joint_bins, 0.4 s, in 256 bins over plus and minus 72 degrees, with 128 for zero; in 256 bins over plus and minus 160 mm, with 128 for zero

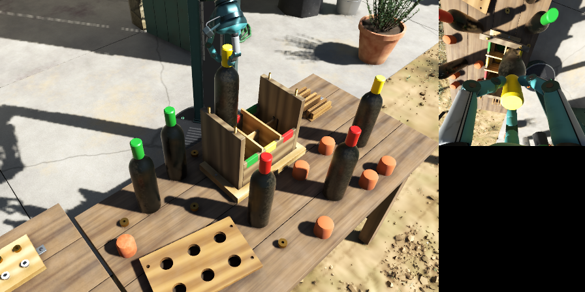R joints -18 54 77 13 -93 165, 630 205 449, 0 0 -100, -79 -62 0, 26, tips 0 -20 152, 18 11 152, -19 11 153. Torso joints 788. Base. Camera 1536 371 1037, -68 -14 -72, -20 98 0

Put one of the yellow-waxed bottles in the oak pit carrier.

129 128 124 129 131 126 19 128 128 128 128 128 128 128 128 128 128 128 128 128
